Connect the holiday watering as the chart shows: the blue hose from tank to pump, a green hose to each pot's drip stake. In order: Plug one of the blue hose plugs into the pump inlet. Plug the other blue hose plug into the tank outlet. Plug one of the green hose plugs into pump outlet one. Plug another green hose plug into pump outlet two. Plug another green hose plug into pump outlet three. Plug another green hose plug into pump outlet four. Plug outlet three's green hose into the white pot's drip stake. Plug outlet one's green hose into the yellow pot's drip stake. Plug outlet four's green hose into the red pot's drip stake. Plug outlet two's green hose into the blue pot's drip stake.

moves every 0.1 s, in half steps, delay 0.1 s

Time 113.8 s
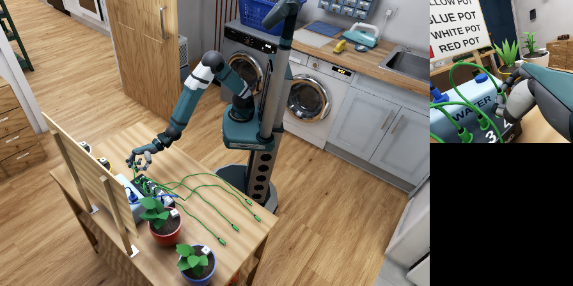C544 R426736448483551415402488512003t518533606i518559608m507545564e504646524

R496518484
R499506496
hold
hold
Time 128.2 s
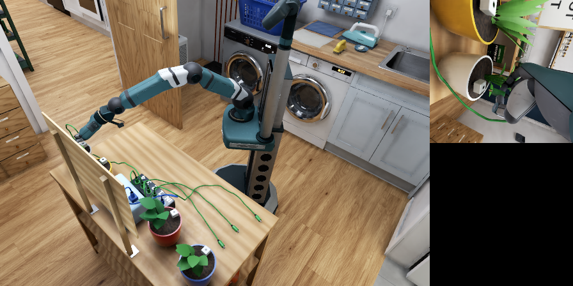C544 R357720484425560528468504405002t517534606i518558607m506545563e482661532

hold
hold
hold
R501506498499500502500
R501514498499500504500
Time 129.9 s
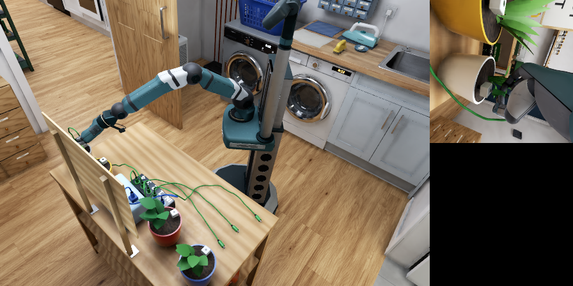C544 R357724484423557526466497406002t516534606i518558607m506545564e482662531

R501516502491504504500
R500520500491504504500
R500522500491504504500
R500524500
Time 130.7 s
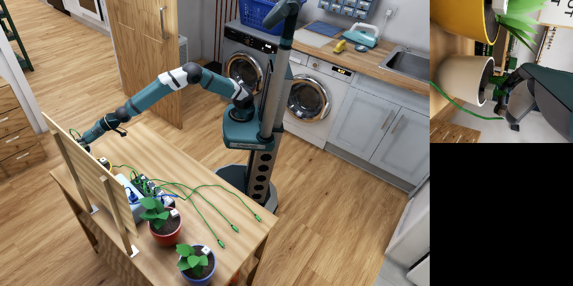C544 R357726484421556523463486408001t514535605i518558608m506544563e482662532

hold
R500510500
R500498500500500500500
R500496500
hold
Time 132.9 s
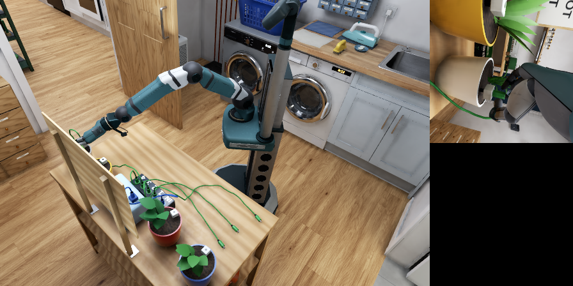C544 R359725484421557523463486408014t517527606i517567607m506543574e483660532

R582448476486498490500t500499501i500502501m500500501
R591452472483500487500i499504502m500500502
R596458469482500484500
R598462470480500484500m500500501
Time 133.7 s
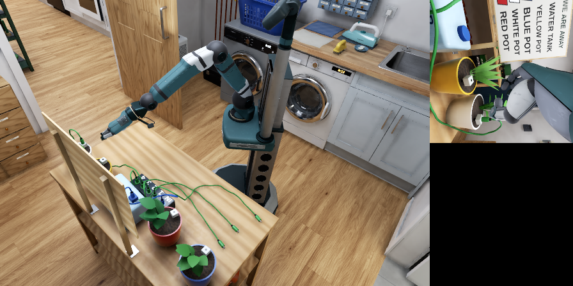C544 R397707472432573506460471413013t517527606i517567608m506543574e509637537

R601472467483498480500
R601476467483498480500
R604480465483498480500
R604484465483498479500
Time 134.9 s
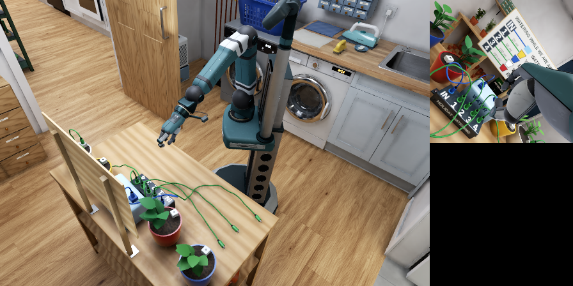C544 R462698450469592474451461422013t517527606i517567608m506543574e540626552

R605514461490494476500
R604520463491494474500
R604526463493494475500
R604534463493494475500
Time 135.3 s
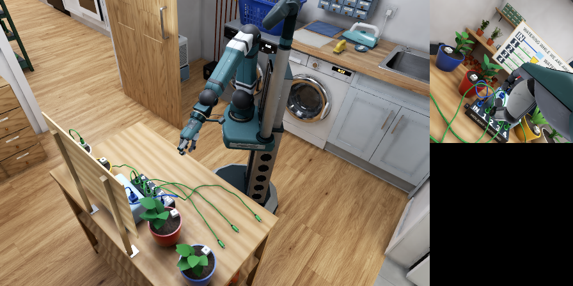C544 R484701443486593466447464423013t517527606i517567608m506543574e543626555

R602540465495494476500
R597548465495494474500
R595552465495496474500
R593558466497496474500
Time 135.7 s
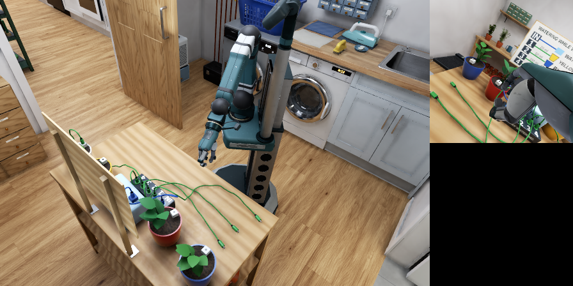C544 R505709436504592462445471422013t517527606i517567608m506543574e543626552

R590562468496496476500
R587568471498498477500
R585570470499498475500
R584572470500498477500
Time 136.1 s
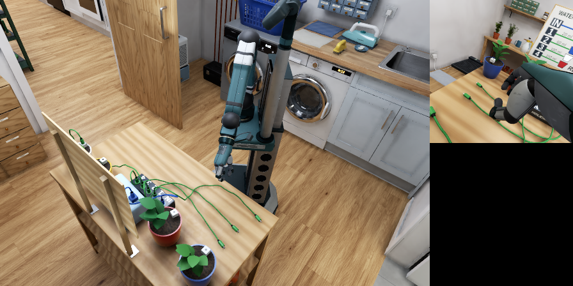C544 R523722429521589461442479421013t517527606i517567608m506543574e542628542

R583572472500500477500
R581570473500500477500
R579568473502500478500
R566568473502502480500
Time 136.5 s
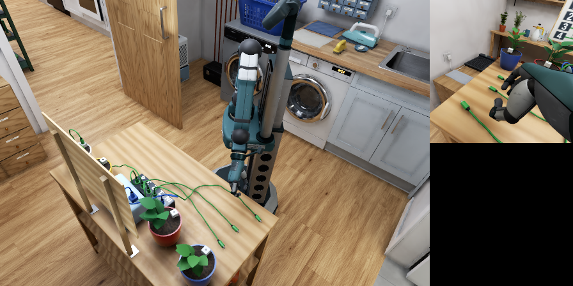C544 R541737423536585461439490421013t517527606i517567608m506543574e542632527

R551564475502502484500
R533552480501502488500
R519540485500504492500
R509522492
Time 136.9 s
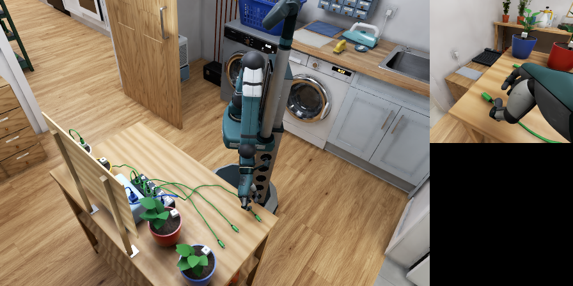C544 R552750418545581462438499422013t517527606i517567608m506543574e545639514

hold
R500500500500500500500
hold
R501502498
R504510493
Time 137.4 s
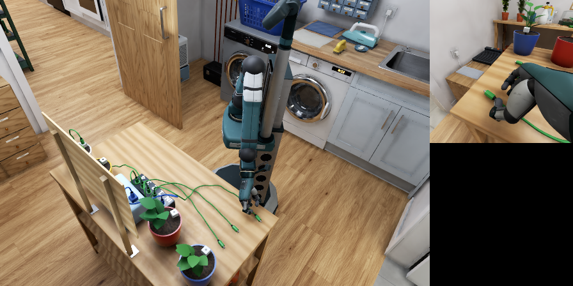C544 R553753417547580462437500422013t517527606i517567608m506543574e545641511

R508520486500498500500
R511528482
R511528482500498500500
R511522484
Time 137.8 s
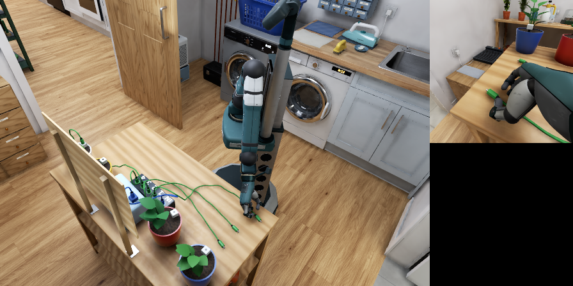C544 R555757414547580463438500422013t517527606i517567608m506543574e546644507

R510518488500498500500t500505500i500495500
R507514491
R504508495i500495500
R501504498i500495500
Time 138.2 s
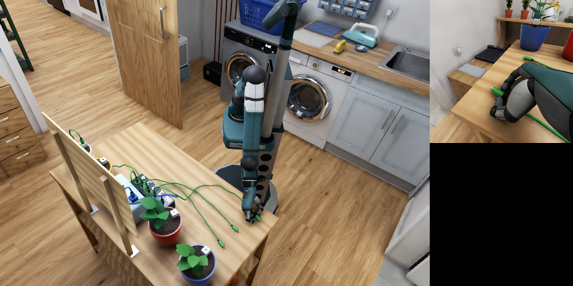C544 R557761411548580463439500421008t517530606i518564608m507543574e546647503

R500502500i500495500
Rt500497500i500499500
Rt500501499i500498498m500500499
R499498502t501505498i501495497m500500497
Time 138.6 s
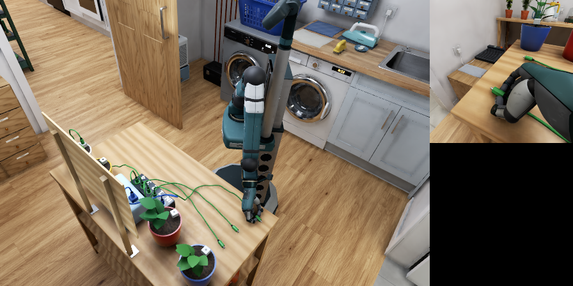C544 R557762411548580463439500421005t517532606i518560608m507543574e546647502

R497474503499496504500t501507497i501494497
R492444506499494510500t501505498i501496498m500500497
R473420513499492516500i501496499m500500497
R453408518500490523500t500502500i500497499m500500497
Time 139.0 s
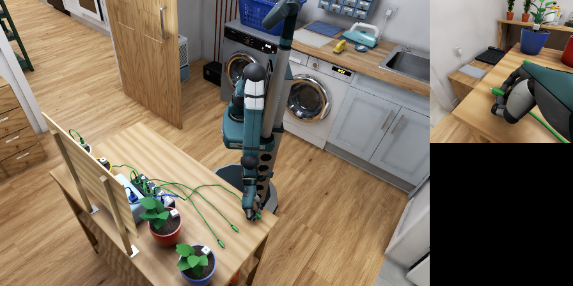C544 R556758411546581464440499420003t518533605i518559607m507543571e546644506

R441408518499492525500m500500497
R434412521501492525500t500502499i501495498m500500497
R429416521501492525500t500503499i501494498m500500497
R428416519501492527500t500504498i501494497m500500497
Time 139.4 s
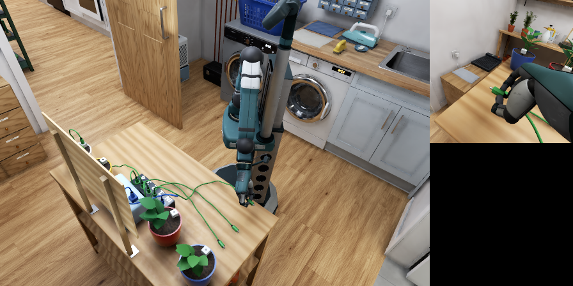C544 R544737416533588466447488416003t518533606i518559608m507543567e543634522

R428418519503492526500t500505497i501493496m500501498
R427418521505494526500t501506497i502492496m500501498
R423420522505494526500i501493497m500501499
R419426522504494528500i502492496m500501499
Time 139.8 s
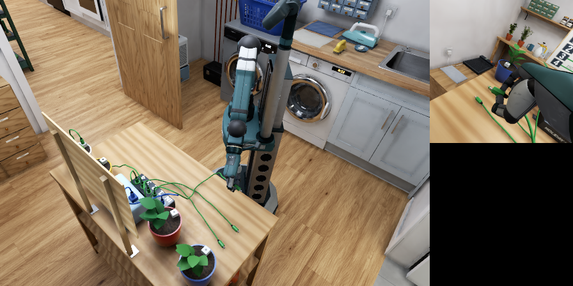C544 R528720420517594469455480413002t518534605i518559608m507544564e542629536

R414434523506494529500
R410438524506496529500
R405446527507496527500
R401454528509496527500
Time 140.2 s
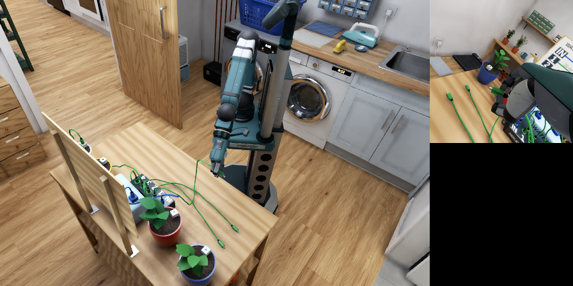C544 R510705425499596473463475411003t518534605i519559608m507545563e541627544

R396462528511498528500
R394472530511498528500
R393482532511498526500
R391488531511498526500
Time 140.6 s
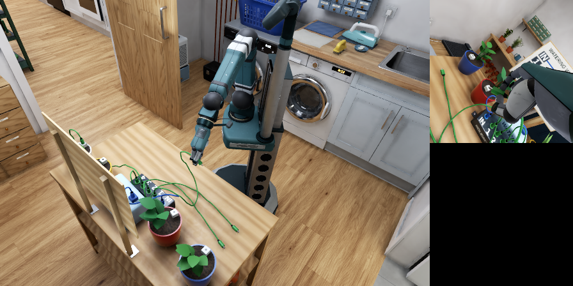C544 R489697431480596480471474408003t518534605i519559608m507545563e540627546

R389494531514500525500
R389502531514500525500
R389506531514498525500
R391508533514498525500
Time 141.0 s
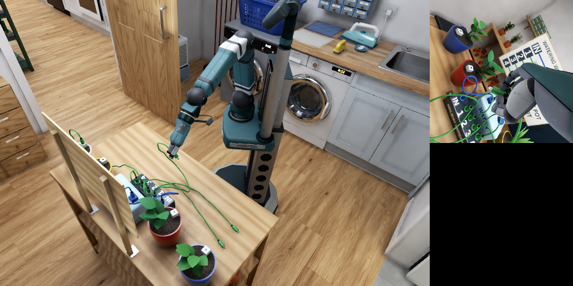C544 R469695437466593487475478406003t518534605i519559608m507545563e535628543

R391512533516498523500
R391514531517498521500
R391518531517496521500
R391522531517496521500
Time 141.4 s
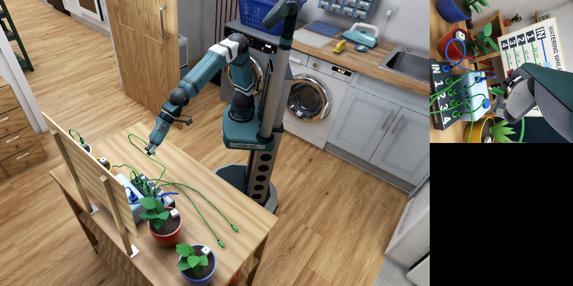C544 R443698444449586498481486403003t518534605i519559608m507545563e527631538

R393526532519494522500
R393530532519494522500
R396532530519494520500
R396536530519494520500
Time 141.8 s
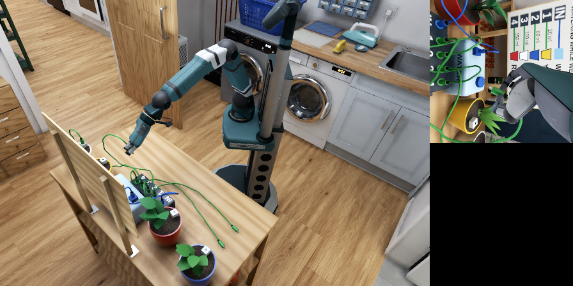C544 R420703450436577507486497401003t518534605i519559608m507545563e517635533

R398538529519494520500
R402540528520492518500
R416544526518492516500
R432550520515494515500
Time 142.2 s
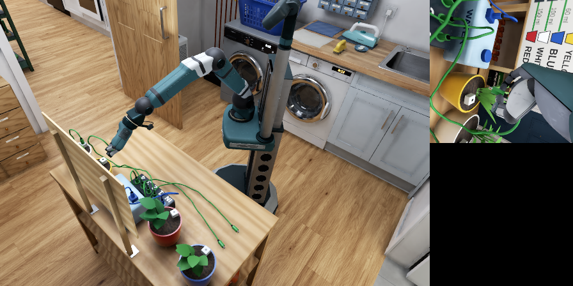C544 R398710456426566514490510401003t518534605i519559608m507545563e504643528

R453546511511494512500
R473538507509496507500
R488522505503498503500t501504499
Rt501501500i500495497
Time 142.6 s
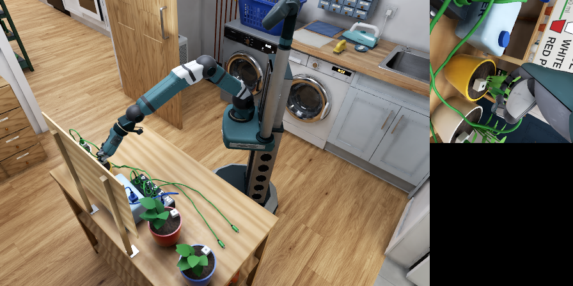C544 R387719459421559517493519402003t518534605i519559608m507545563e496650525

Rt501500500i500496497
hold
hold
R498506499498498508500i500496498m500500501
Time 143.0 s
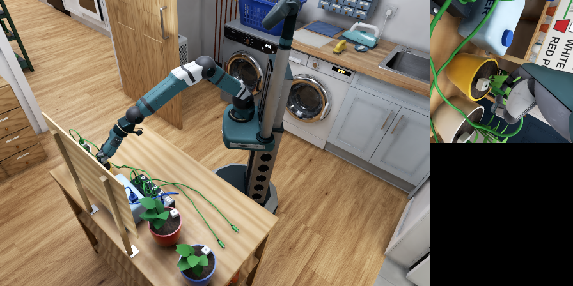C544 R386720460421558517493519402004t519533606i519559608m507545563e496651525

R498510499498496514500
R498512499497498512500
R500508500
R500508500500500500500
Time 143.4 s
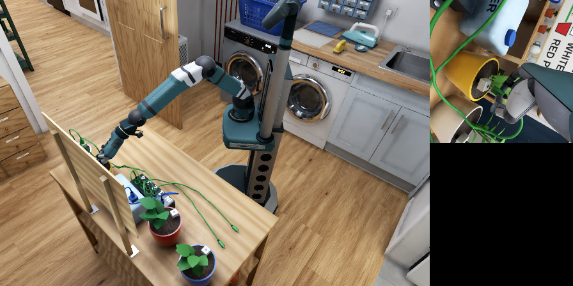C544 R386722459417553514494517402004t519533606i518559607m507545564e496650525

R500508500
hold
Rt500502500
Rt500503499i501495497
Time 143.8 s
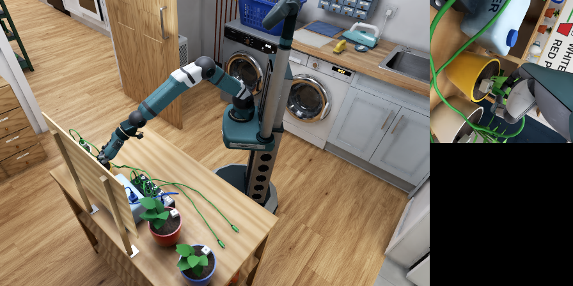C544 R386723459417553514494517402004t519533606i518559607m507545564e496651525

Rt500504499i501494497m500500499
R499502502499500502500t500507497i501492496
R501502502491504504500t501514493i503486492m500500501
R503504503484506504500t502521488i504481487m500500501
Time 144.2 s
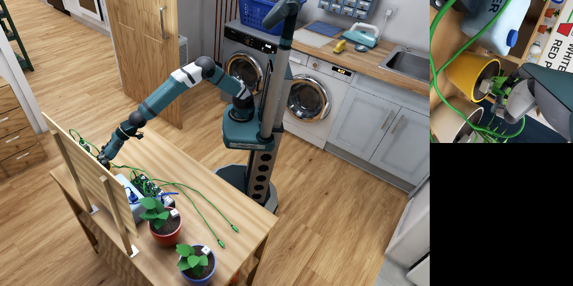C544 R386723459416553514494517402004t518533606i518558607m507545563e496651525

R503506503482506503500t503520488
R501508502484506504500t503520489i505479486m500500499
R501510502484506504500
R501514502484506504500
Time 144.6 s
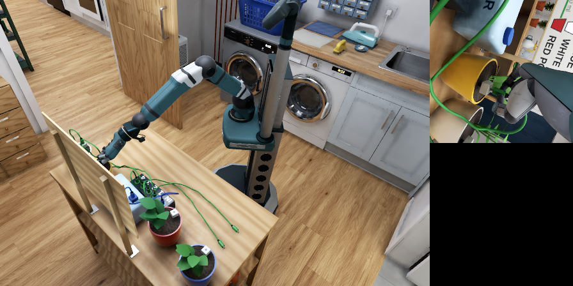C544 R386724460415552512489505401001t517535605i519558607m507545564e496650526

R499516502484506504500
R499518502484506504500
R499520502489504501500
R499522502
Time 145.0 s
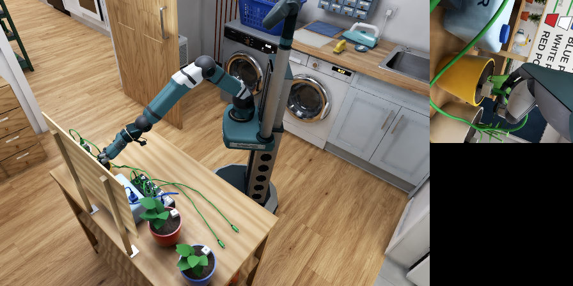C544 R386724460414551509485492401001t515535605i518558607m507545563e496650526

R498524501500500500500
R498524501
hold
hold
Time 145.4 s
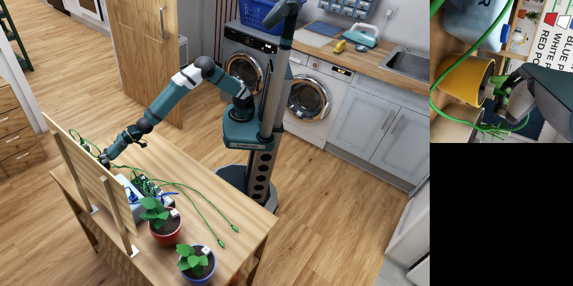C544 R386726460414550509484490402001t515535605i518558607m507545563e495651525

R499506502
R500498500500500500500
R500496500t507520488
hold
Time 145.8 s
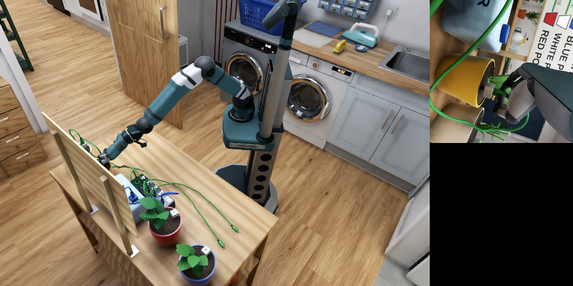C544 R386725460414551509484490402001t516535606i518558607m507545563e496651526

hold
R500500500t505516491i504484490
R500504500t501506497i501494497
Rt500499500i500501500
Rt500497500i500503500
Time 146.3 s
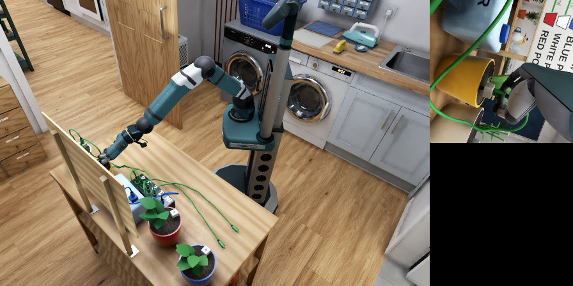C544 R386725460414550509484490402002t515534606i518558607m507545563e496651525

Rt500495501i499504500
Rt501491501i499509500m500499505
Rt501492501m500498507
Rt502497500i500504500m500498508
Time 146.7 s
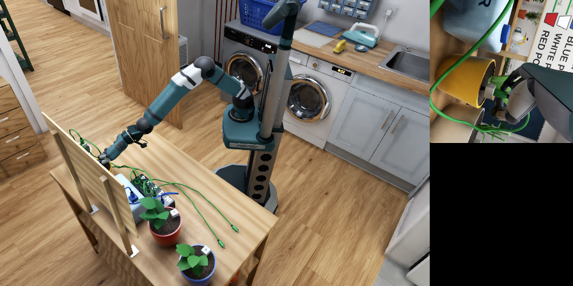C544 R386726460414550509484490402013t516527607i517565608m507544566e495651525

Rm500500506
Rm500501504
R504496501m500501503
R523484498497500497500t500501500m499500503
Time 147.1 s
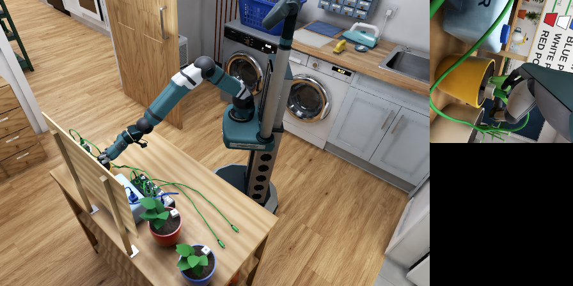C544 R386726460414550508484490402015t517526607i518568608m507543572e496651525

R547468495493498494500
R570450487491498489500
R582442476486498484500
R585442464481498478500m500500499
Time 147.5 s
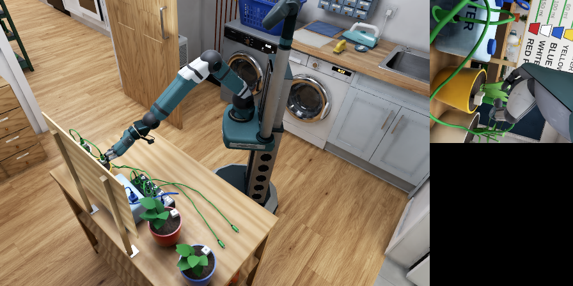C544 R398718458417556504485485402014t517526607i518568608m506543575e502645528

R586444454478500475500
R585448450477500471500
R586450448477502471500
R588456446478502469500
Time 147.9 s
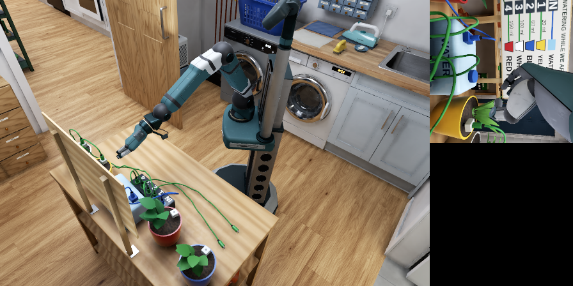C544 R416707448429570494481473406013t517527607i518568608m506543574e514637532

R591462445478500469500
R591468443480500469500
R593474444482500468500
R594482442482500468500
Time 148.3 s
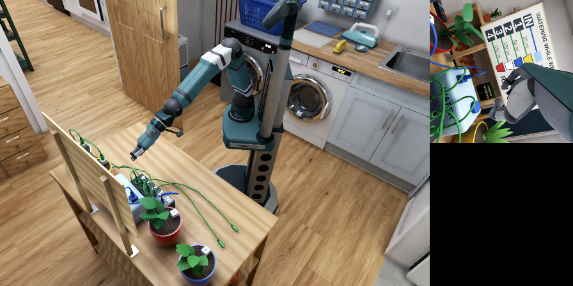C544 R433701438444581484474464410013t517527607i518568608m506543574e522633534

R596488440482500468500
R596494440484500468500
R596500442485502466500
R594512442487502465500
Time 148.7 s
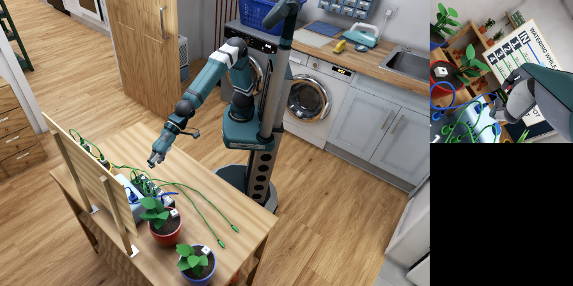C544 R456698424466590473463461416013t517527607i518568608m506543574e527632533

R592524441487504465500
R589536442487504465500
R588546446490506464500
R583558451492508464500
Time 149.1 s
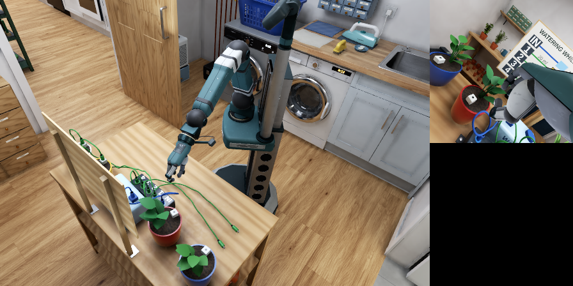C544 R476704412489593465451465421013t517527607i518568608m506543574e530633529

R576566453492508464500
R571576456491510466500
R568580459493510467500
R563584462495512467500
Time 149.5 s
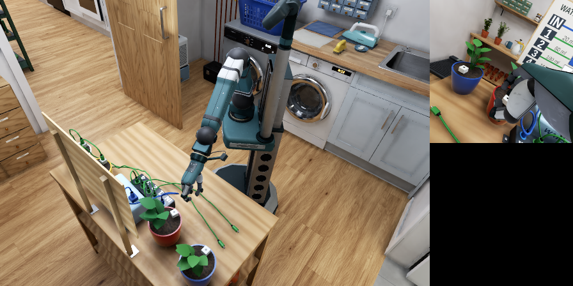C544 R492719402510591460437475427013t517527607i518568608m506543574e530637520

R560586463495512467500
R560588463496512470500
R558586465496512470500
R551580467497510474500
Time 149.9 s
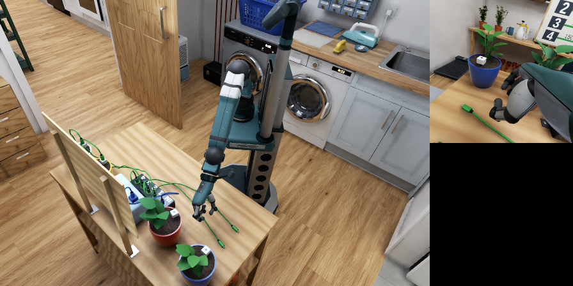C544 R504735394525586456427487432013t517527607i518568608m506543574e530644508

R540572470498508479500
R527558477500506485500
R517540484499504489500
R508522494
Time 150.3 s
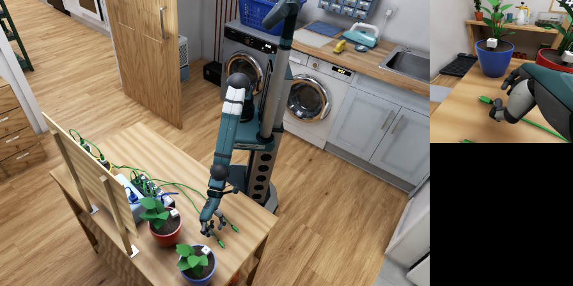C544 R513751387536581453422499438013t517527607i518568608m506543574e531653498

hold
R500500500500500500500
hold
R501502498
R504510493
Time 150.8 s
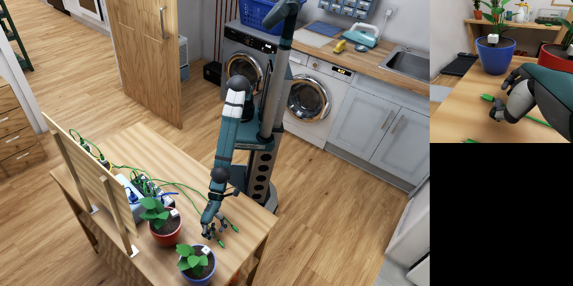C544 R514753387537580453421500438013t517527607i518568608m506543574e531655496

R508520488500498500500
R511526484
R513528483500498500500
R511524484
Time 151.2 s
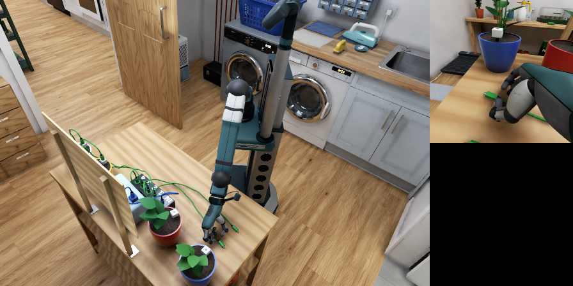C544 R516758384538580453422500437013t517527607i518568608m506543574e531658494

R510520488500498500500t500505500i500495500
R507512491
R505508495i500495500
Ri500495500
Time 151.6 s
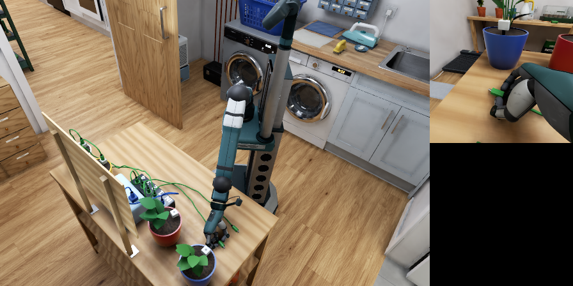C544 R518761382538580454423500437009t517530607i518564608m506543574e531662491

R500502500i500495500
Rt500501500i500495500
Rt500503500i501495500
R500498500499498502500t500501499i500498499
